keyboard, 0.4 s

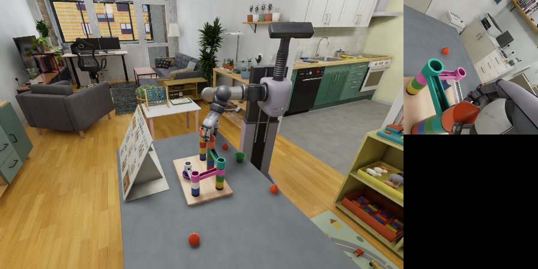R 40 431 725, 0 100 -1, -65 -1 -76, 30, tips 13 18 104, 20 60 105, 5 61 105, -9 36 47. Base. Camera 636, 0 49 87, 100 0 0

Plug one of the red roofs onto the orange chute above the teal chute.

> r10 s1 z5 thumb -2 -28 8 index 2 18 4 middle 0 16 4
